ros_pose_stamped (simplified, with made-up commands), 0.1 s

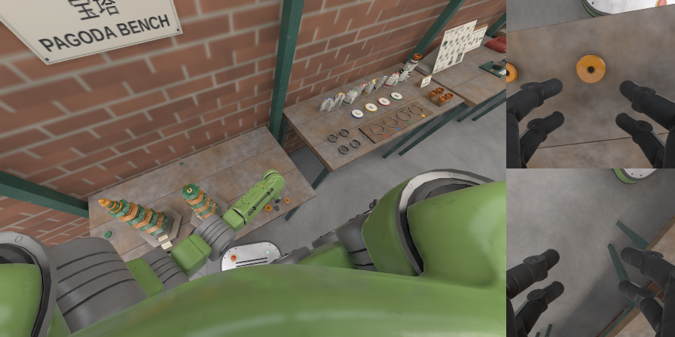R 167 -503 318, 0 0 -100, 58 81 0, 57, tips 18 -37 146, 18 36 147, -18 36 146, -18 -36 147. L 364 -130 80, 0 0 -100, -16 99 0, 53, tips 18 35 147, 18 -34 147, -18 -35 146, -18 34 146. Base. Camera 95 -10 946, 48 -7 -87, -15 -99 0
right_pose: {position: {x: 0.1670, y: -0.5030, z: 0.3184}, orientation: {x: 0.307, y: 0.952, z: 0.001, w: 0.000}}
right_gripper: {position: 0.0570}
right_thumb: {thumb_x: 0.0181, thumb_y: -0.0367, thumb_z: 0.1464}
right_index: {index_x: 0.0184, index_y: 0.0363, index_z: 0.1465}
right_middle: {middle_x: -0.0184, middle_y: 0.0363, middle_z: 0.1465}
right_ring: {ring_x: -0.0184, ring_y: -0.0362, ring_z: 0.1465}
left_pose: {position: {x: 0.3640, y: -0.1304, z: 0.0799}, orientation: {x: 0.080, y: -0.997, z: 0.000, w: 0.002}}
left_gripper: {position: 0.0531}
left_thumb: {thumb_x: 0.0183, thumb_y: 0.0347, thumb_z: 0.1466}
left_index: {index_x: 0.0184, index_y: -0.0345, index_z: 0.1468}
left_middle: {middle_x: -0.0184, middle_y: -0.0346, middle_z: 0.1463}
left_ring: {ring_x: -0.0184, ring_y: 0.0345, ring_z: 0.1463}
base: {forward: 0.0000, left: 0.0000, turn_left: 0.000}

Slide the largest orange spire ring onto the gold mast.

right_pose: {position: {x: 0.1670, y: -0.5033, z: 0.3184}, orientation: {x: 0.307, y: 0.952, z: 0.001, w: 0.000}}
right_gripper: {position: 0.0574}
right_index: {index_x: 0.0184, index_y: 0.0364, index_z: 0.1465}
right_middle: {middle_x: -0.0184, middle_y: 0.0371, middle_z: 0.1465}
right_ring: {ring_x: -0.0184, ring_y: -0.0372, ring_z: 0.1466}
left_pose: {position: {x: 0.3652, y: -0.1300, z: 0.0523}, orientation: {x: 0.081, y: -0.997, z: 0.000, w: 0.002}}
left_gripper: {position: 0.0541}
left_thumb: {thumb_x: 0.0182, thumb_y: 0.0351, thumb_z: 0.1464}
left_index: {index_x: 0.0184, index_y: -0.0354, index_z: 0.1466}
left_middle: {middle_x: -0.0184, middle_y: -0.0346, middle_z: 0.1462}
left_ring: {ring_x: -0.0184, ring_y: 0.0347, ring_z: 0.1462}
base: {forward: -0.0001, left: -0.0001, turn_left: 0.000}
